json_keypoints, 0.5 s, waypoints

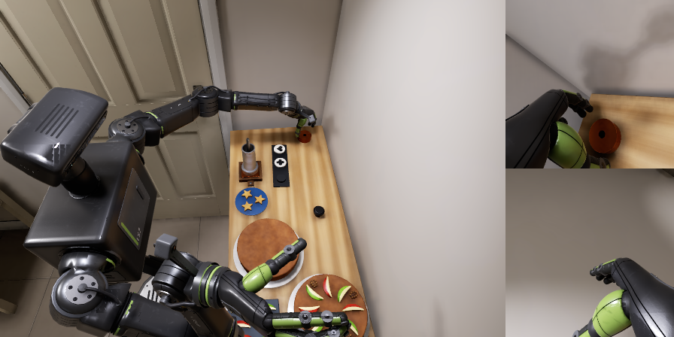R 486 -276 572, 94 30 17, 27 -94 20, 96, tips 15 -12 123, 21 106 124, 4 106 125, -13 107 122, -28 104 102. L 622 524 59, 0 0 -100, -73 -68 0, 74, tips 16 -3 125, 24 -93 126, 7 -91 125, -10 -40 66, -21 -39 59. Base. Camera 416 -413 992, -2 62 -78, 100 -3 -5
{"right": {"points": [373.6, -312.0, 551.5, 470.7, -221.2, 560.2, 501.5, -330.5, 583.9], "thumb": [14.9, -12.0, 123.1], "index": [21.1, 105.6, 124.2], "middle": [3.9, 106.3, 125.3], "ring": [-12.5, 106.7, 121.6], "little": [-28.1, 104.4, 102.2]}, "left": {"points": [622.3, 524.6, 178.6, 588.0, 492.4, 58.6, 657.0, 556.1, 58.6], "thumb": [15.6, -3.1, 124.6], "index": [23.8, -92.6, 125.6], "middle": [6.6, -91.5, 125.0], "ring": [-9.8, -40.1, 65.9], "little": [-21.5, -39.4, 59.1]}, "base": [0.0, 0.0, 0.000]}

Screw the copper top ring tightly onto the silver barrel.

{"right": {"points": [374.3, -311.8, 551.2, 471.5, -221.0, 560.0, 502.3, -330.3, 583.6]}, "left": {"points": [625.8, 529.6, 139.2, 591.6, 497.2, 19.2, 660.7, 561.4, 19.3], "thumb": [14.6, -1.9, 124.6], "index": [23.8, -92.0, 125.6], "middle": [6.6, -91.3, 125.0], "ring": [-9.8, -40.1, 66.1], "little": [-21.1, -39.3, 59.7]}}
